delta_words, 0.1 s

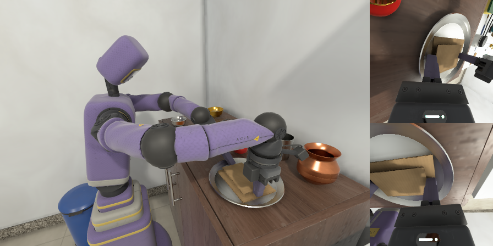R 164 329 329, -1 100 4, 30 4 -95, 0. L 127 328 457, 49 76 -42, 25 -58 -77, 0. Camera 350, -2 37 93, 100 7 0

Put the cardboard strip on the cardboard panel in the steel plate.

R right 1 up 3 near 3 tipaway 1 open 1 L left 3 up 4 away 5 tipaway 0 open 1
